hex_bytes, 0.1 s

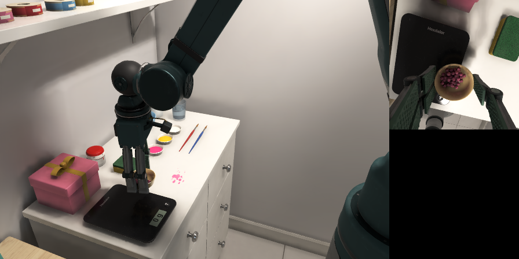R -154 554 702, 1 100 2, 11 -2 99, 77. Camera 1441, 0 49 87, 100 0 0

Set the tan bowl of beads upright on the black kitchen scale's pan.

87F71A7FC800800800907
